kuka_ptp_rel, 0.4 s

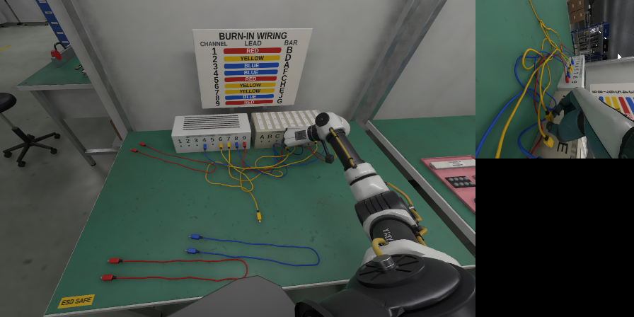R joints 24 49 76 81 -65 -99, 553 -501 873, 57 -20 -80, 33 95 0, 2, tips 16 35 124, 16 58 126, 7 45 62, -10 43 56, -22 42 51. Torso joints 334. Base. Head -25 44. Camera 87 -40 1435, 62 -30 -73, -42 -91 2

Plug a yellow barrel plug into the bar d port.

PTP_REL {A1 6.50, A2 -1.88, A3 -7.73, A4 0.51, A5 -6.15, A6 -7.77}
GRIP(0.4)
